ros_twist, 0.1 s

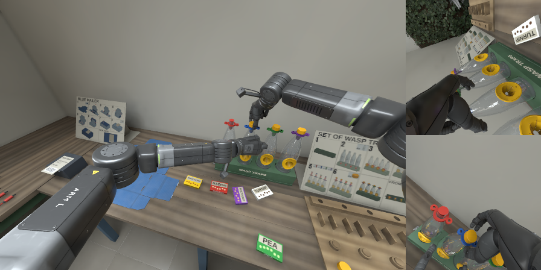R 633 -229 307, 0 0 -100, 99 -16 0, 45, tips 15 17 124, 23 77 125, 6 77 125, -10 40 66, -21 39 59. L 579 -209 235, 90 -24 -37, 26 97 0, 86, tips 15 4 125, 23 -97 126, 6 -97 125, -10 -40 66, -22 -39 60. Base. Head 0 36. Camera 84 -2 647, 80 0 -59, 0 -100 0

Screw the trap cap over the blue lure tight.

right_twist: {linear: {x: 0.000, y: 0.000, z: 0.000}, angular: {x: 0.00, y: 0.00, z: 0.00}}
right_gripper: {position: 0.040}
right_thumb: {thumb_x: 0.000, thumb_y: 0.000, thumb_z: 0.000}
right_index: {index_x: 0.000, index_y: 0.000, index_z: 0.000}
right_middle: {middle_x: 0.000, middle_y: 0.000, middle_z: 0.000}
right_ring: {ring_x: 0.000, ring_y: 0.000, ring_z: 0.000}
right_little: {little_x: 0.000, little_y: 0.000, little_z: 0.000}
left_twist: {linear: {x: 0.000, y: 0.000, z: 0.000}, angular: {x: 0.00, y: 0.00, z: 0.00}}
left_gripper: {position: 0.086}
left_thumb: {thumb_x: 0.000, thumb_y: 0.000, thumb_z: 0.000}
left_index: {index_x: 0.000, index_y: 0.000, index_z: 0.000}
left_middle: {middle_x: 0.000, middle_y: 0.000, middle_z: 0.000}
left_ring: {ring_x: 0.000, ring_y: 0.000, ring_z: 0.000}
left_little: {little_x: 0.000, little_y: 0.000, little_z: 0.000}
cmd_vel: {linear: {x: 0.000, y: 0.000}, angular: {z: 0.00}}
head: {pan: 0.00, tilt: 0.00}
